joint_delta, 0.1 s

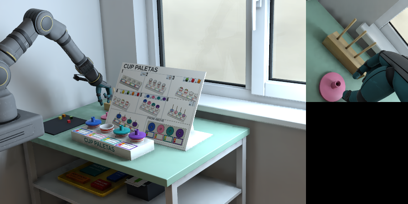R joints 3 48 9 92 111 -9 -111, 609 35 80, 0 0 -100, 100 -6 0, 16, tips 12 19 104, 13 59 105, 5 36 62. Torso joints 568. Base. Camera -711 -1347 640, 73 61 -29, 63 -78 -6

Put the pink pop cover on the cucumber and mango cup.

R492532501456537488470500t500500500i500499500m500500500 B500500500
